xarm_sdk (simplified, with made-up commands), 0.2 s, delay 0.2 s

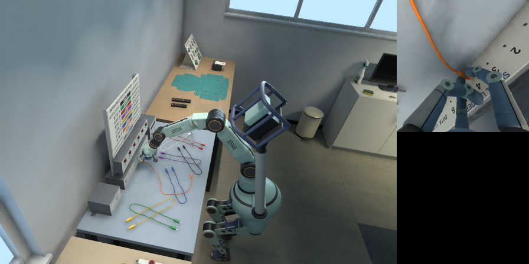R 634 25 41, 43 9 -90, 89 14 44, 18, tips 0 27 105, 14 5 145, -9 1 143. Base. Camera 212 1174 1236, 6 -79 -61, -98 -16 10
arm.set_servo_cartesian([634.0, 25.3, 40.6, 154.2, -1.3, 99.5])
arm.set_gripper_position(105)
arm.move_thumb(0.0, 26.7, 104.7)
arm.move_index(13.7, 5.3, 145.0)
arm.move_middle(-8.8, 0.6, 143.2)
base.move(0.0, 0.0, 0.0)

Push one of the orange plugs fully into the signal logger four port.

arm.set_servo_cartesian([641.4, 23.9, 40.8, 152.9, -8.4, 99.5])
arm.set_gripper_position(15)
arm.move_index(2.0, 1.7, 139.3)
arm.move_middle(1.2, 1.1, 139.2)
